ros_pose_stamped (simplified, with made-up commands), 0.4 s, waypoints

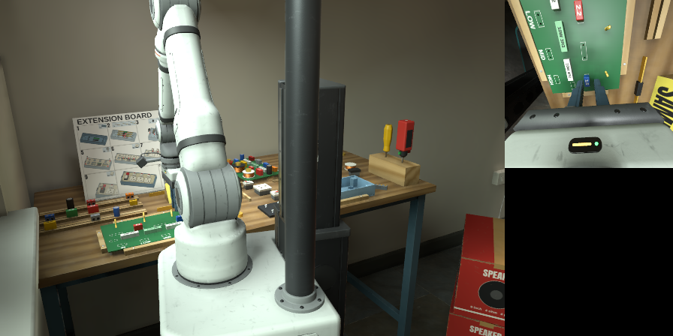R 111 -392 62, 0 1 -100, 22 -98 -1, 20. Base. Camera 142 766 544, -21 -93 -31, -97 23 -2
pose: {position: {x: 0.1110, y: -0.3917, z: 0.0625}, orientation: {x: -0.994, y: -0.108, z: -0.001, w: 0.003}}
gripper: {position: 0.0199}
base: {forward: 0.0000, left: 0.0000, turn_left: 0.000}

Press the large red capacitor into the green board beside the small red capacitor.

pose: {position: {x: 0.1929, y: -0.4382, z: 0.0741}, orientation: {x: -0.994, y: -0.109, z: -0.001, w: 0.003}}
gripper: {position: 0.0278}
